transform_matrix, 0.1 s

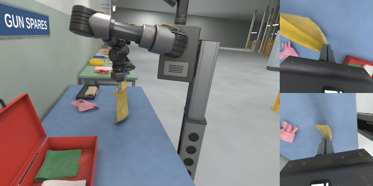R 376 -101 1039, -10 7 -99, -98 -15 9, 4. L 342 133 1039, -7 -9 -99, -39 92 -6, 2. Base. Camera 78 1049 1351, 15 -94 -32, -98 -18 7
right matrix: 0.143 -0.985 -0.098 0.376 -0.986 -0.150 0.075 -0.101 -0.088 0.086 -0.992 1.039; gripper: 0.004
left matrix: -0.920 -0.386 -0.073 0.342 -0.379 0.921 -0.092 0.133 0.102 -0.057 -0.993 1.039; gripper: 0.002
base: 0.000 0.000 0.000

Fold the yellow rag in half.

right matrix: 0.081 -0.991 -0.111 0.365 -0.993 -0.089 0.072 -0.110 -0.081 0.104 -0.991 1.066; gripper: 0.000
left matrix: -0.948 -0.305 -0.093 0.344 -0.297 0.951 -0.087 0.127 0.115 -0.055 -0.992 1.065; gripper: 0.000
